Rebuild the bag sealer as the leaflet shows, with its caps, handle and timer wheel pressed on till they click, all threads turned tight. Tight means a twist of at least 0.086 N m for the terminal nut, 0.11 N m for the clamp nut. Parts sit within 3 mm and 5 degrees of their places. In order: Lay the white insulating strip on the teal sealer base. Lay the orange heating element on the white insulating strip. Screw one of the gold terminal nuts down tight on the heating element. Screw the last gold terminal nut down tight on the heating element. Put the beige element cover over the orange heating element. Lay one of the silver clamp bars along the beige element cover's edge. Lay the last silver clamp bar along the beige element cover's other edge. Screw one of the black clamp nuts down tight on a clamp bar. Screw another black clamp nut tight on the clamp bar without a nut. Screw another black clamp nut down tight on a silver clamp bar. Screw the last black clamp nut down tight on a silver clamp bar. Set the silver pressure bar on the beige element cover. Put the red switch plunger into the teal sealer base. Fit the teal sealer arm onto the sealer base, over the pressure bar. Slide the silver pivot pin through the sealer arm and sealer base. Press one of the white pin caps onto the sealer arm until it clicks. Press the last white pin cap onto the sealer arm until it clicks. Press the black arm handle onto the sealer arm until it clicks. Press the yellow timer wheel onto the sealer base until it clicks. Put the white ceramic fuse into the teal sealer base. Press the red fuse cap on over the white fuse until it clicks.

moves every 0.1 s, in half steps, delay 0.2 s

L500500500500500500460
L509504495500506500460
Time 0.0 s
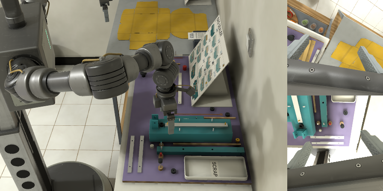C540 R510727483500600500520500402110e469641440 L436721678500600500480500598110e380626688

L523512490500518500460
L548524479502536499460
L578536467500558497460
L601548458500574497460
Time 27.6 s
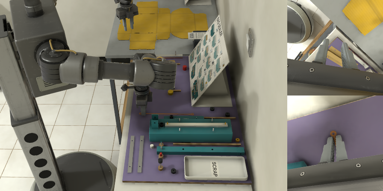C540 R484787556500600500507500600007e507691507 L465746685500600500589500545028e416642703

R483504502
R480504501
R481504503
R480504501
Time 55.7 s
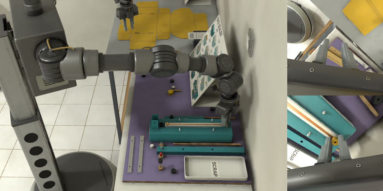C540 R572768517500600500564500577015e507682514 L465746685500600500589500545028e416642703

R499502498500612500500
R499502498500626500500e494528521
R499500498500626500500e498512510
R499502498498628501500e498506504
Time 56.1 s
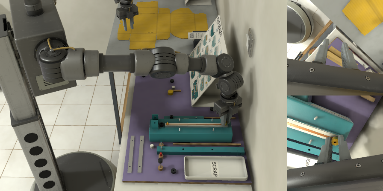C540 R572768518500600500591500542015e507686517 L465746685500600500589500545028e416642703

R499500498498626501500e498502501
R497500500500628500500e500498497
R497500500500628500500e499496496
R496500498500628500500e500500500
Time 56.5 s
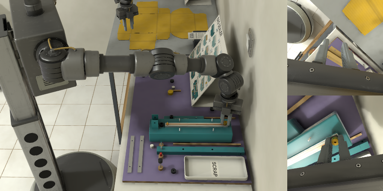C540 R572768518500600500589500455015e506688518 L465746685500600500589500545028e416642703

R496500498500626500500e500504503
R496500498500626500500e500504503
R497500500501628502500e500502500
R497500500501628502500
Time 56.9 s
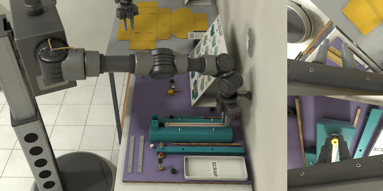C540 R572768517501600500521500402015e506688518 L465746685500600500589500545028e416642703

R496500501500600500500e497508505
R496500501500552500500
hold
hold
